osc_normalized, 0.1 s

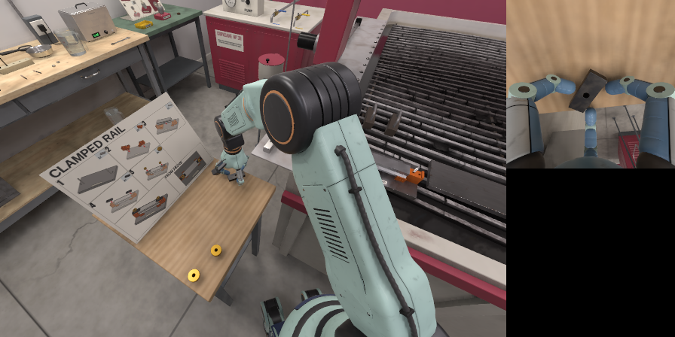R 511 165 881, 0 0 -100, 98 18 0, 47, tips 0 -32 133, 27 16 133, -27 16 133. Base. Head -12 52. Camera 47 194 1512, 60 -13 -79, -21 -98 0

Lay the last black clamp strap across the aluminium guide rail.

[0.000, 0.000, 0.000, 0.000, 0.000, 0.000, 0.46, 0.000, 0.000, 0.000, 0.000, 0.000, 0.000, 0.000, 0.000, 0.000, 0.000, 0.000, 0.000, 0.000, 0.000]
